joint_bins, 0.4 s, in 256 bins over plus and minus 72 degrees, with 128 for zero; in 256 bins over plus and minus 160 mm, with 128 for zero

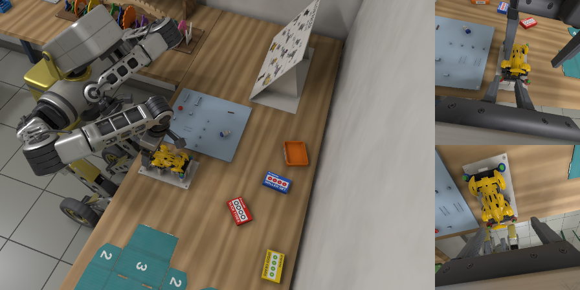R joints 130 28 -111 93 -47 96 -127, 392 -116 122, -18 -2 -98, 8 -100 0, 96. L joints 125 -5 -89 116 82 -97 120, 329 -75 103, 72 3 -70, 1 -100 -2, 32. Torso joints 176. Base. Camera 784 -617 1034, -20 54 -82, 91 41 5

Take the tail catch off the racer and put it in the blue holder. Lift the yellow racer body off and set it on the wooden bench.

124 121 128 121 128 126 128 223 128 116 118 123 118 126 140 73 128 128 128 128
